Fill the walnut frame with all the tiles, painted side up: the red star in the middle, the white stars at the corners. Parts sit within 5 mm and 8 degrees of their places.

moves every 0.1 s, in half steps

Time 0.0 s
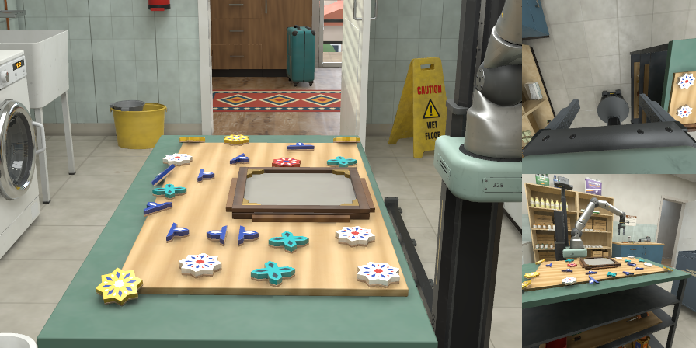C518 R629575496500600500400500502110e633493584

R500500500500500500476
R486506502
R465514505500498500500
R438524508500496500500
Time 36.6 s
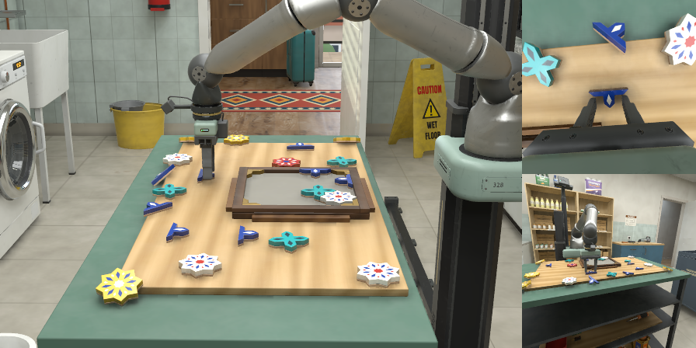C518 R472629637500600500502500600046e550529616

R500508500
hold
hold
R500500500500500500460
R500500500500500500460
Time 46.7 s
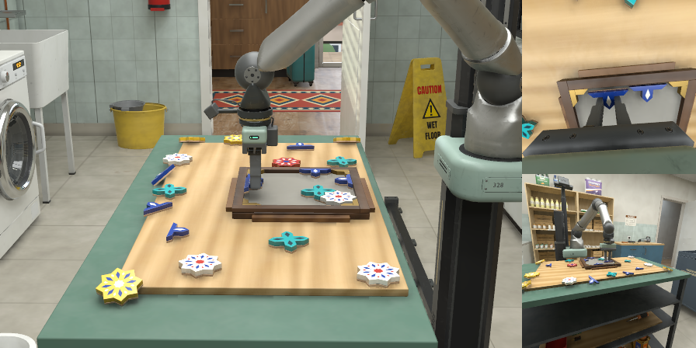C518 R499623598500600500502500600019e572511594

R500510500
R500512500
R500512500
R500510500
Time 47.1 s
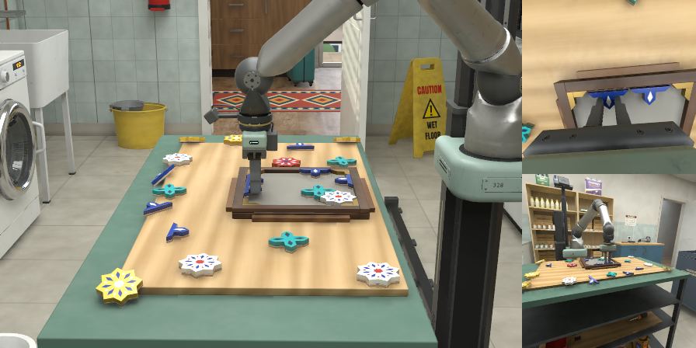C518 R499625598500600500502500600019e571512594

R502510500
R500508500
R500504500500500502510
R500500500500500502509
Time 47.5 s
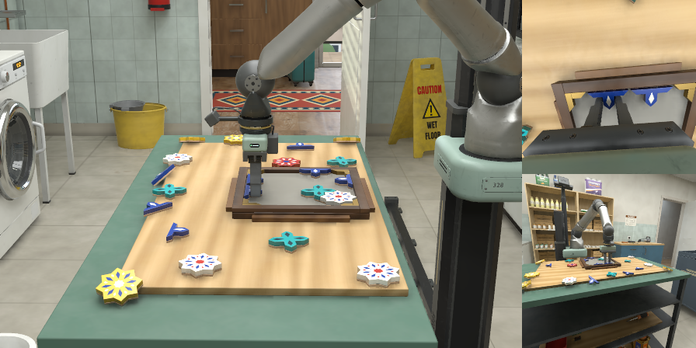C518 R499627598499600500502500600029e571513594

hold
hold
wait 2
R500490498
R503480492
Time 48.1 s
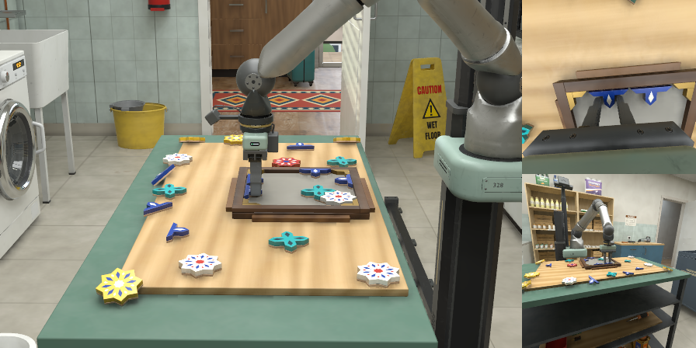C518 R499625598499600500502500600028e571512594

R514478474500496500500
R527482453500494498540
R538486429500492498540
R546494416500492500540
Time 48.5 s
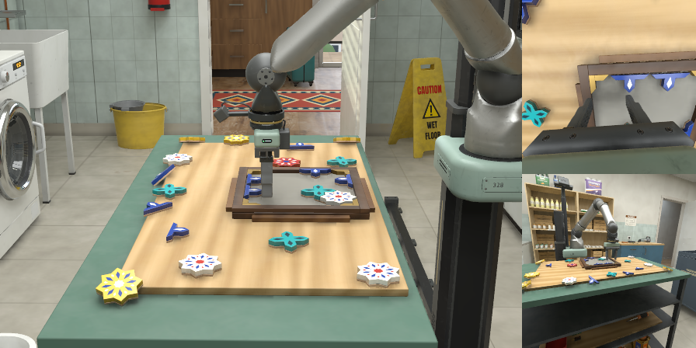C518 R506621585500600500497500600070e577509591

R551498410500494500525
R551498410500494500500
R549500410500494500500
R549502408500492500500
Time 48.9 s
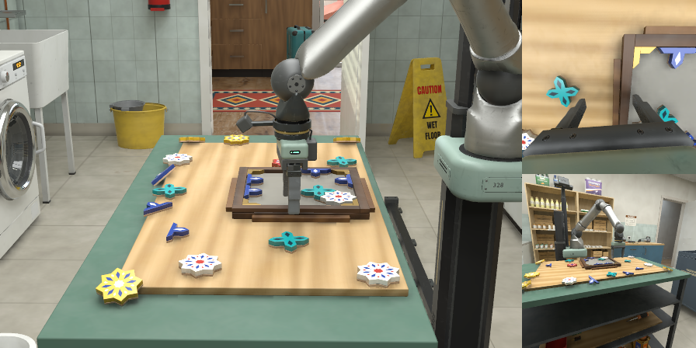C518 R517621565500600500493500600085e586507583

R549502408500492500500
R551500410500494500500
R549500410500494500500
R549500410500492500500
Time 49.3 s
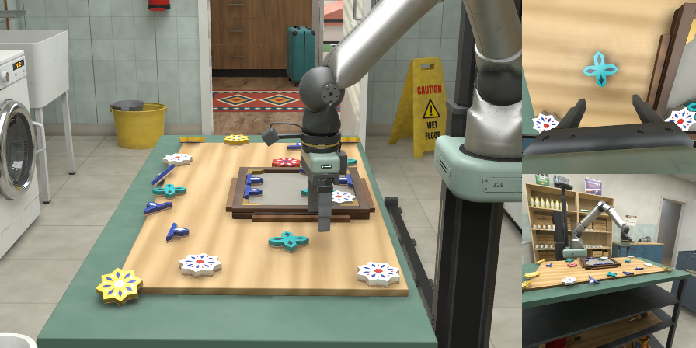C518 R527621547499600501488499599085e594509576

R549500410500492498500
R549500410498494500500
R549502410498494500500e533518464
R551500410500492500500
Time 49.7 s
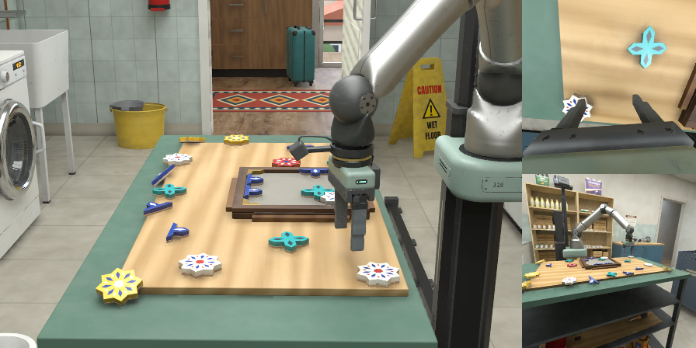C518 R538621527500600500483500598085e601512568

R546504420500492500500
R538508433500494500500
R525514451500494500500
R517518466498494500500
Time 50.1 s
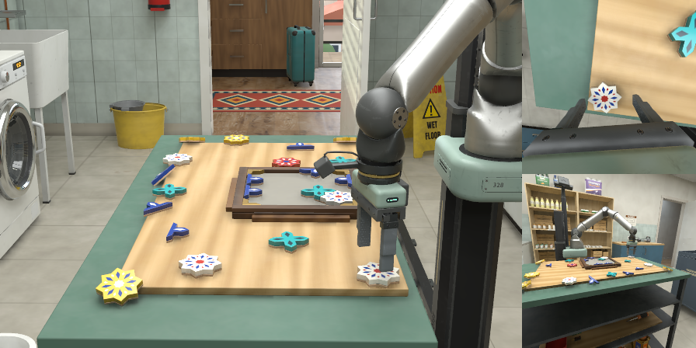C518 R547624511500600501477499597085e606517562

R508516485
R503510494
hold
hold
hold
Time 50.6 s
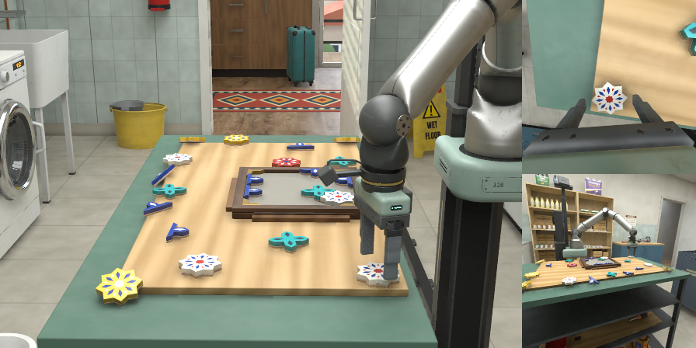C518 R548625510500600500476500597085e606519561

R500506502
R500512502
R500516500
R500516500
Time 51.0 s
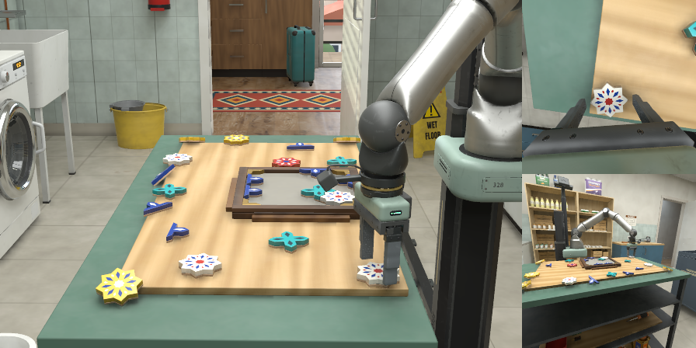C518 R548628510500600500476500597085e605520560

R500512500
R500506500
hold
R500502500500500500460
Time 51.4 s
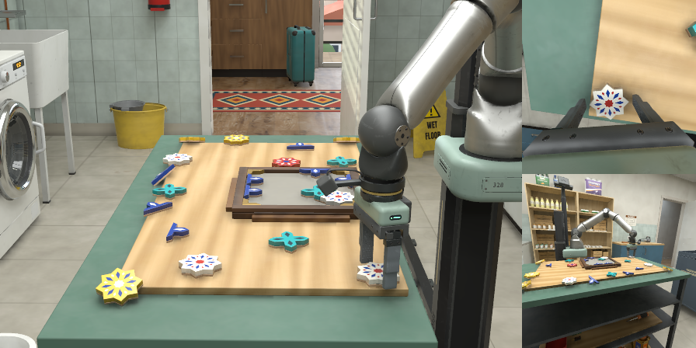C518 R548629510500600500476500597085e605520560

R500500500500500500460
R500500500500500500460
R500500500500500500490
R500496500500500500490
R500480502500500500490
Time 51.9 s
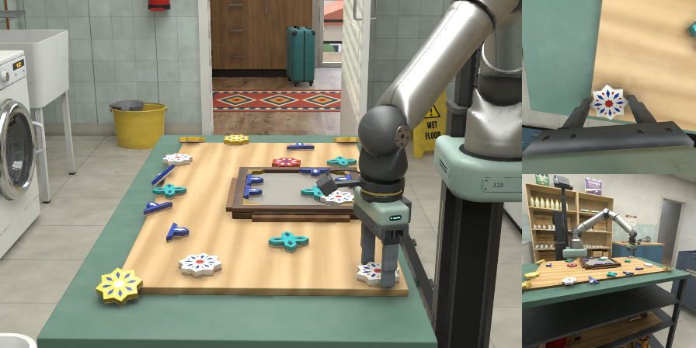C518 R548629510500600500476500597072e605520560

R501462508500504500500
R500458530500512500500
R496464556500520500500
R495474582500524500500
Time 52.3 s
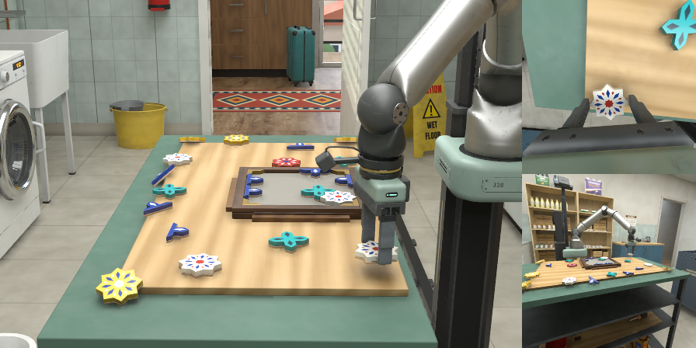C518 R548622515500600500482500598072e607513565

R494486598502526498500
R493494606502526498500
R493498606500524500500
R495498606500524500500
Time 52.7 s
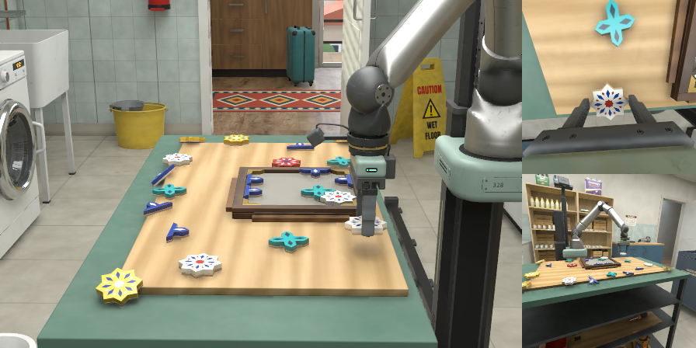C518 R546619537500600500502500600072e607504574

R495500604500524500500
R493500606502526500500
R493498606502526500500
R493500606500524500500
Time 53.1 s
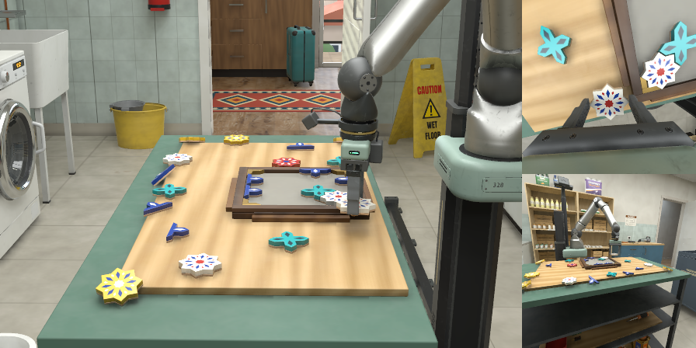C518 R545619560500600500521500598072e606497584

R494500604500524500500
R494498604502524500500
R495500604502524500500
R495500606500526498500e486490530
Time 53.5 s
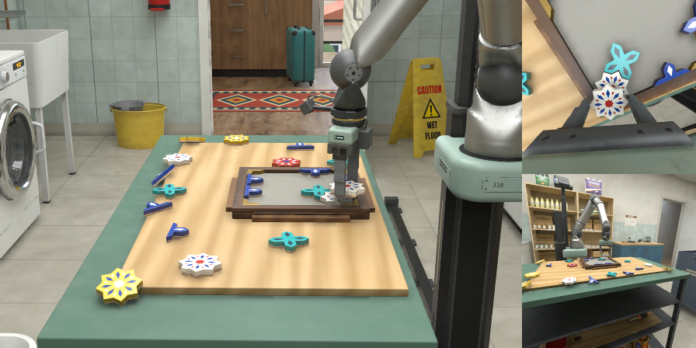C518 R543619587500600500541500591072e603493592

R493498606500526500500
R494498604500524500500
R494500604500524500500
R495502594502524500500
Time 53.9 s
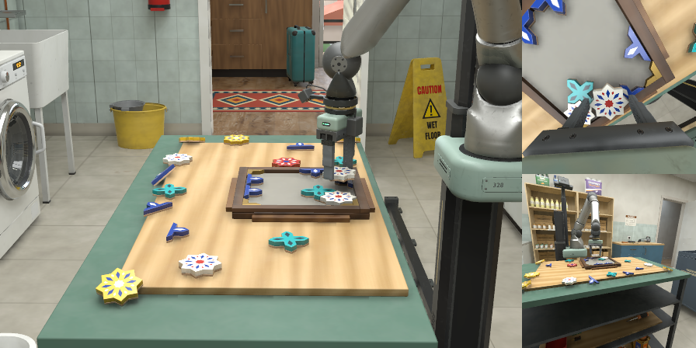C518 R542619611500600499558500581072e599491600

R495504580502524500500
R496506558500522500500
R497506536500518500500
R499504518502510500500
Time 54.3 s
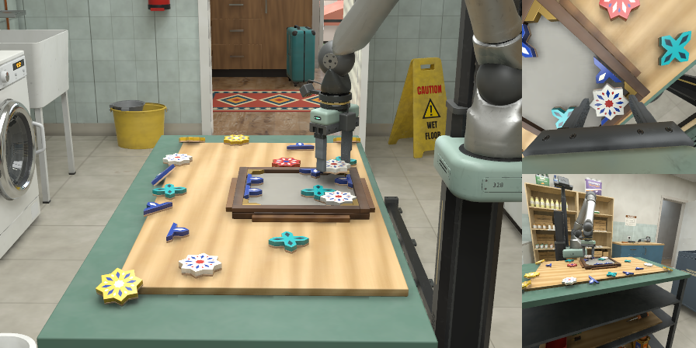C518 R541620624500600500571500570072e595492604

R501504506500504500500
R500502502500502500500
hold
hold
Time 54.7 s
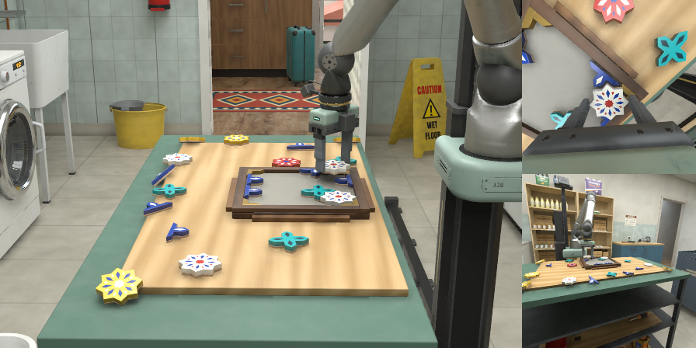C518 R541621625500600500573500569072e594492603

hold
R500500500
R500504500
R500508500
R500510500
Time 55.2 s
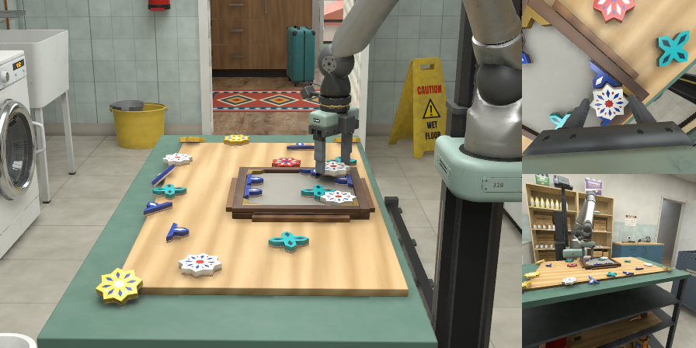C518 R541622625500600500573500569072e593493603

R500508500
R500508500
R500508500
R500508500
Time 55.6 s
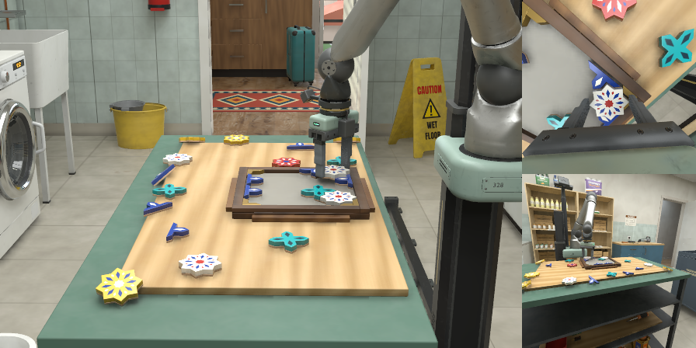C518 R541624625500600500573500569072e592494603

R500506500
R500504500
R500504500500498500510
R500502500500498500509
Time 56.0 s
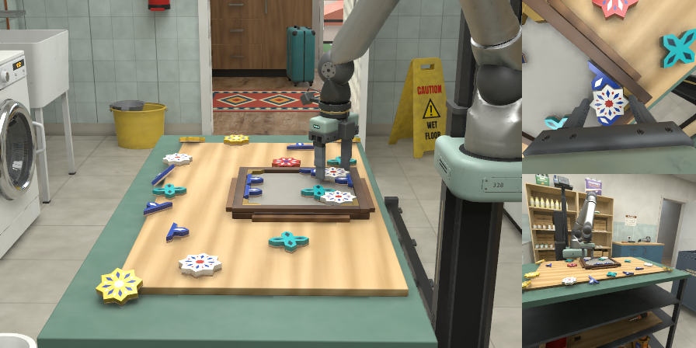C518 R541625625500600500572500569072e591494603

hold
hold
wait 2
R500476502
R501454508498498500500
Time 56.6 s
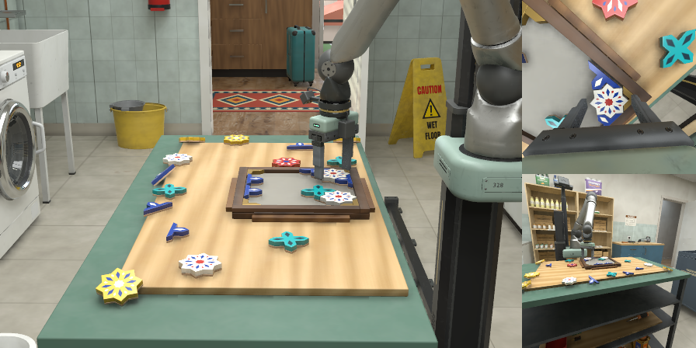C518 R540623625500600500572500569081e592493603

R508450531494492501500
R512458556492486501505
R517472581492482501500
R521486596492482503500
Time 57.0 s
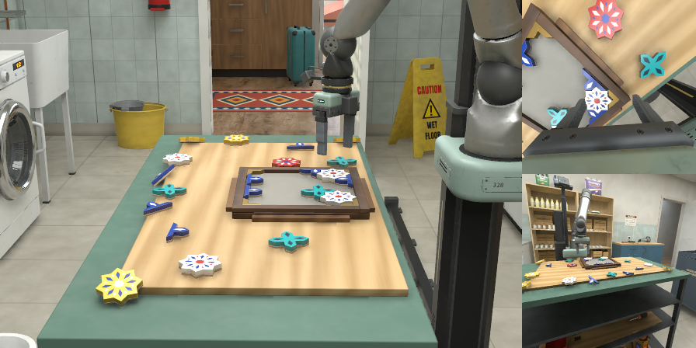C518 R543614637499600495565505576086e598487615

R522494604490482503500
R522498602490482503500
R522500604492482503500
R522500604494482503500
